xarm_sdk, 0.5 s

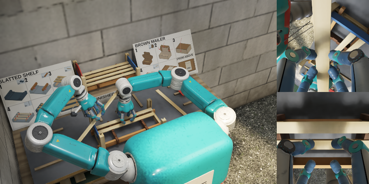R 400 68 126, -3 0 -100, -73 -68 2, 41, tips 0 -27 123, 27 0 124, 0 27 123, -28 0 124. L 364 227 257, -25 -39 -89, 25 86 -45, 29, tips 0 21 122, 22 0 121, 0 -21 122, -21 0 122. Base. Camera -638 501 1293, 68 -33 -66, -45 -89 -2
right.set_servo_cartesian([400.2, 68.3, 126.3, 178.7, 1.4, -47.0])
right.set_gripper_position(275)
right.move_thumb(0.0, -27.2, 123.0)
right.move_index(27.5, 0.0, 123.5)
right.move_middle(0.0, 27.1, 122.9)
right.move_ring(-27.6, 0.0, 123.5)
left.set_servo_cartesian([363.5, 226.7, 256.7, -153.3, -7.1, 160.4])
left.set_gripper_position(193)
left.move_thumb(0.0, 20.8, 121.7)
left.move_index(21.7, 0.0, 121.4)
left.move_middle(0.0, -21.1, 122.2)
left.move_ring(-20.9, 0.0, 122.5)
base.move(0.0, 0.0, 0.0)

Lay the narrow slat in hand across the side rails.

right.set_servo_cartesian([395.6, 1.1, 190.6, 177.9, 13.2, -67.6])
right.set_gripper_position(276)
right.move_thumb(0.0, -27.9, 123.4)
right.move_index(28.0, 0.0, 123.2)
right.move_middle(0.0, 27.5, 123.1)
right.move_ring(-28.3, 0.0, 123.1)
left.set_servo_cartesian([380.9, 120.3, 214.7, -168.7, -1.1, 144.2])
left.set_gripper_position(0)
left.move_thumb(0.0, 8.3, 117.2)
left.move_index(5.2, 0.0, 115.5)
left.move_middle(0.0, -3.7, 114.8)
left.move_ring(-1.8, 0.0, 114.5)
